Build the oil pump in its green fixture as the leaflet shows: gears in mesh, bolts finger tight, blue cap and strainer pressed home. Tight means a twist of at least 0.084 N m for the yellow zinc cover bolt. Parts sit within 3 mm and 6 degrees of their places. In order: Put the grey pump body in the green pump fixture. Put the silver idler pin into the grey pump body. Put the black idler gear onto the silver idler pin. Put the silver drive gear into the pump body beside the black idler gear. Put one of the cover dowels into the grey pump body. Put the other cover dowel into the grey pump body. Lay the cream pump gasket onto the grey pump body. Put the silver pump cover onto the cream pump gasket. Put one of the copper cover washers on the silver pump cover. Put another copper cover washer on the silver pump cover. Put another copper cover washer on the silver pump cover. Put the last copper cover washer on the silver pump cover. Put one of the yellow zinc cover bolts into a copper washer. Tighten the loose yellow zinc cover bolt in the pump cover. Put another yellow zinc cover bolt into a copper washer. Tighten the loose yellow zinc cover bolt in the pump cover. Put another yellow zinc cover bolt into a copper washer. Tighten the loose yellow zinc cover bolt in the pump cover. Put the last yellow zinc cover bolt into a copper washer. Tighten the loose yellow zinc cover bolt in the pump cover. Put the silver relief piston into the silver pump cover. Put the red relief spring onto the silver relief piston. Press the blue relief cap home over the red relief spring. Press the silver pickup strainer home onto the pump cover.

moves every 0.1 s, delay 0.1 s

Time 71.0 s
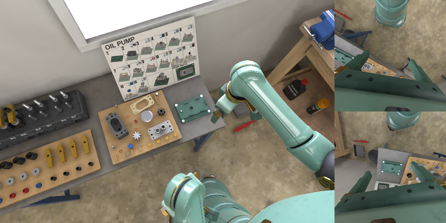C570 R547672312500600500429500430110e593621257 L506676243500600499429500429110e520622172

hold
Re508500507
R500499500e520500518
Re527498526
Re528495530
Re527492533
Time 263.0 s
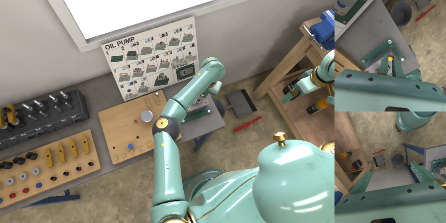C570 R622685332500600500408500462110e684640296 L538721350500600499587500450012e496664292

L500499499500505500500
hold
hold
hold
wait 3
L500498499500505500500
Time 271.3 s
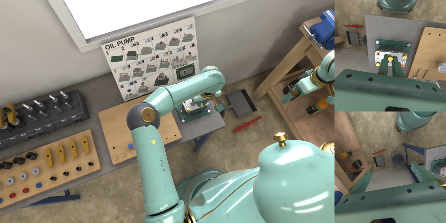C570 R622685332500600500408500462110e684639296 L536711336499600499405499468012e481635291

L517510513501478499500
L508509506501489499500
L502506502
hold
hold
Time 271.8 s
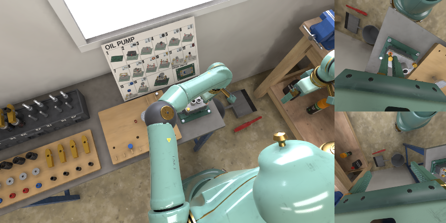C570 R622685332500600500408500462110e684639296 L542715341500600500418500442012e492638294

hold
L500500499
L500502499
L500504499
L500504500
L500504500
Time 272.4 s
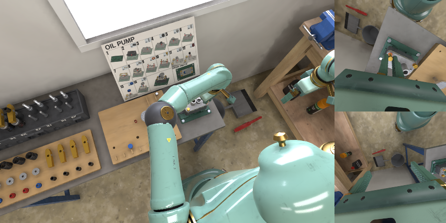C570 R622685332500600500408500462110e684639296 L542717341500600500418500442012e492638294

L500504499
L500504499
L500504500
L500505500
L500505500
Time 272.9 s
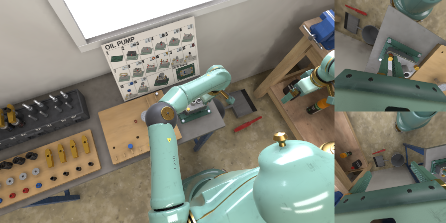C570 R622685332500600500408500462110e684639296 L542719341500600500418500442012e493640294

L500503500
L500501500
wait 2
L500501500501522500500
L500501500501545500500
L500501500500553499500
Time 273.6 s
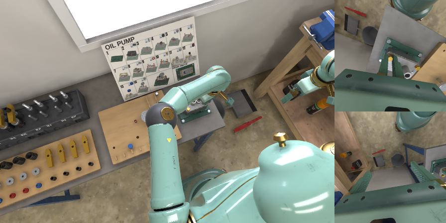C570 R622685332500600500408500462110e684639296 L542720341500600500412500453012e492642294

L500501500499554500500
L500501500500555500500e497511500
L500501500500554500500
L500501500500554500500
L500501500500554500500
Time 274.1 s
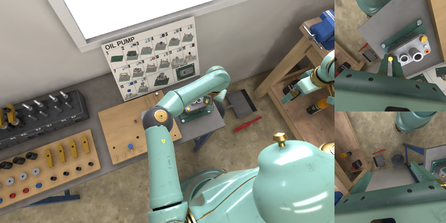C570 R622685332500600500408500462110e684640296 L542720341501600500413501549012e490648294

L500501500500555500500
L500501500500554500500
L500501501500555500500
L500501501500554500500
L500501501500554500500
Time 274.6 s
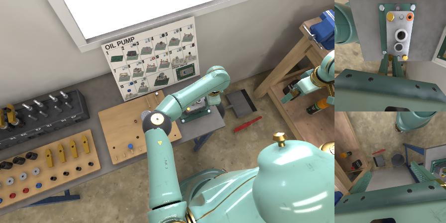C570 R622685332500600500408500462110e684640296 L542720341501600499495501600012e489655293

L500501501500555500500e500508498
L500501501500554499500
L500501501500554499500
L500501501501555500500
L500501501501555500500
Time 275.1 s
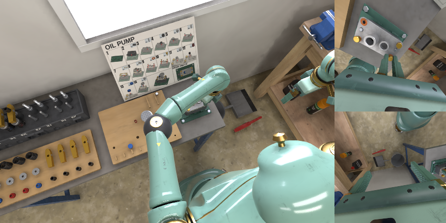C570 R622685332500600500408500462110e684640296 L542720341501600498581500558012e489660292

L500501501500555499500
L500501501500554499500
L501501500501555499500
L501501500501554500500
L501501500500554500500
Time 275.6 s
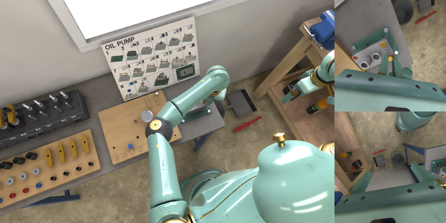C570 R622685332500600500408500462110e684640296 L542720341500600499592500461012e490665291

L501501500500551500500
L501501500500532499500
L501501500500512499500
hold
hold
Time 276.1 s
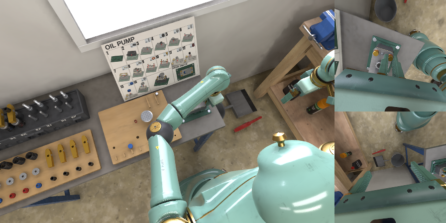C570 R622685332500600500408500462110e684640296 L541721341500600500547500412012e491668290

L500500500500500500500
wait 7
L500500500500499500515
L500500500500492500507
L501500500500482500500
L501500499500467500500
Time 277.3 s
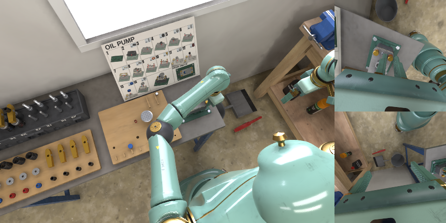C570 R622685332500600500408500462110e684640296 L542721341500600499554499416019e491668290

L500499499500453500500
L500499500500447500500
L500499500500445500500
L500499500500445500500
L500499500500444500500
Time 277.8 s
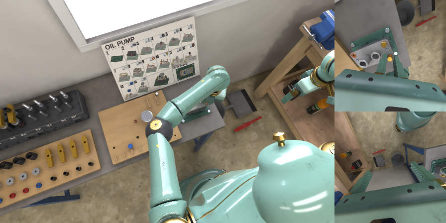C570 R622685332500600500408500462110e684640296 L542721341500600499599500490019e490665291

L500499500500445500500
L500499500500446500500
L500499499500445500500
L500499499500445500500
L500499500500445500500
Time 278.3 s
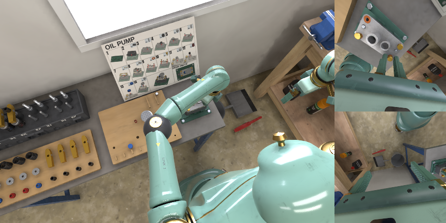C570 R622685332500600500408500462110e684640296 L542720341501600499560500580019e489660292

L499499500500446500500e500487503
L500499500500446500500
L500499499500445500500
L500499499500445500500
L500499499500445500500
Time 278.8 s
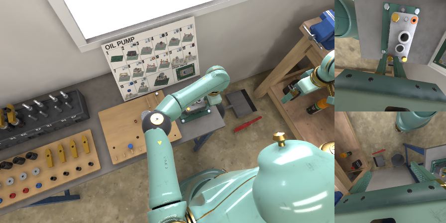C570 R622685332500600500408500462110e684640296 L542720341501600500453500588019e488653293

L500499499500445500500
L500499499500444500500
L499499500500446500500e504485502
L499499500500446500500
L500499500500445499500
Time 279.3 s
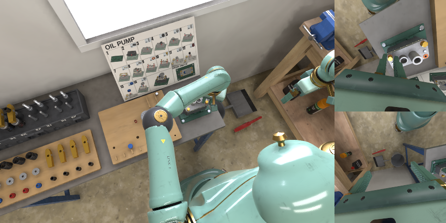C570 R622685332500600500408500462110e684640296 L542720341500600500401500515019e490648294

L500500499500445499500
L500500499500445500500
L500499499500447500500
L500499500500459500500e506487500
L500499499500474500488
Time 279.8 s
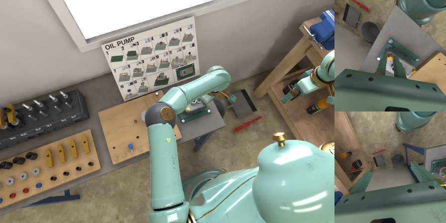C570 R622685332500600500408500462110e684640296 L542720341500600500437500422019e493640294

L500499499500491500500
L500499500500505500500
L500499500500518500500
L500499500500528500500
L500499500500540500500
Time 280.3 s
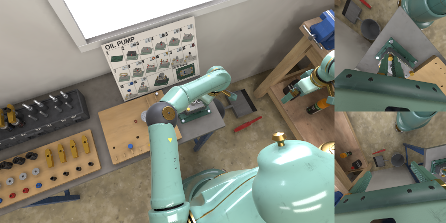C570 R622685332500600500408500462110e684640296 L542720341500600500431500428012e493640294

L500499500500550500500
L500499500500553499500
L500499500500555499500
L500500500500555500500
L500500500500554500500e499510499
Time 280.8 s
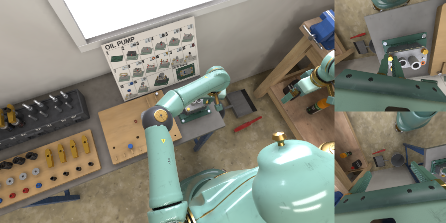C570 R622685332500600500408500462110e684640296 L542720341501600500401501514012e489647294

L500500500500554500500
L500500500500555500500
L500500500500555500500
L500500500500554500500
L500500500500555500500
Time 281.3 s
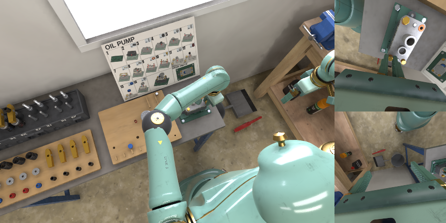C570 R622685332500600500408500462110e684640296 L542720341501600500461501592012e489653293

L500500500500555500500
L500500500500555500500
L500500500500555500500
L500500500500555500500
L500500500500554500500
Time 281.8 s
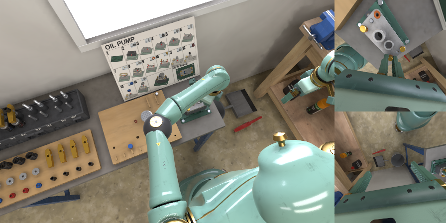C570 R622685332500600500408500462110e684640296 L542720341501600499559501581012e489659292

L500500500500554499500e500506499
L500500500500555499500
L500500500501555500500
L500500500501554500500
L500500499500555500500
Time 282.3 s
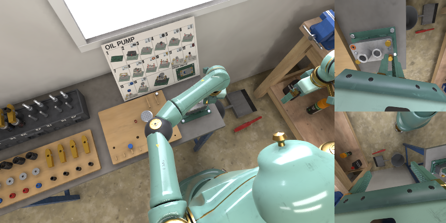C570 R622685332500600500408500462110e684640296 L542720341500600499600500493012e490664291

L500500499500555500500
L500500499500556500500
L500500499500552500500
L500500499500532500500
L500499499500511500500
